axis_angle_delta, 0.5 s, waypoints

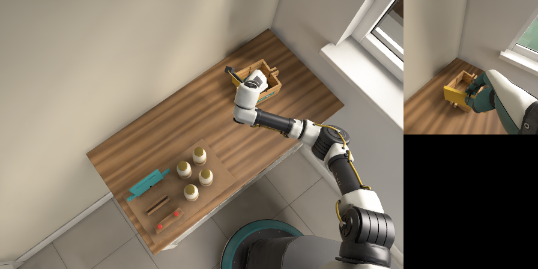R 361 -690 1016, 27 -22 -94, -55 -83 3, 0, tips 15 38 124, 23 53 125, 7 53 125, -10 40 60, -19 35 58. Base. Camera 383 -74 2170, 9 -30 -95, -97 -22 -2

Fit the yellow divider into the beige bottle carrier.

position: -4.7 -9.3 -3.8; rotation: -0.18 -0.18 -0.97 16.7; gripper: 0.0; thumb: 0.1 1.8 -0.7; index: -0.2 -1.0 -0.4; middle: -0.1 -0.9 -0.4; ring: 0.0 0.0 -0.1; little: 0.1 0.0 0.0
base: 0.0 0.0 0.0
